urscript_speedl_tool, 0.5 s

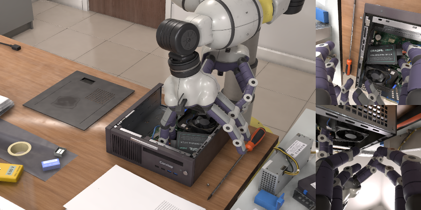R 213 788 1193, -6 51 -86, 100 5 -4, 50, tips 30 -38 235, 29 38 235, -29 38 235, -29 -37 234. L 154 854 1118, 27 96 -2, -90 26 35, 202, tips 30 116 235, 29 -115 234, -29 -116 235, -29 116 235. Camera 930, 1 55 84, 100 -2 0

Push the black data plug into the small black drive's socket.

speedl(in_tool([-0.008, -0.019, 0.068, 0.01, -0.01, 0.00]), a=5) # right
rq_move(192) # right
set_thumb([0.000, 0.000, 0.000]) # right
set_index([0.000, 0.000, 0.000]) # right
set_middle([0.000, 0.000, 0.000]) # right
set_ring([0.000, 0.000, 0.000]) # right
speedl(in_tool([0.000, 0.000, 0.000, 0.00, 0.00, 0.00]), a=5) # left
rq_move(1) # left
set_thumb([0.000, 0.000, 0.000]) # left
set_index([0.000, 0.000, 0.000]) # left
set_middle([0.000, 0.000, 0.000]) # left
set_ring([0.000, 0.000, 0.000]) # left
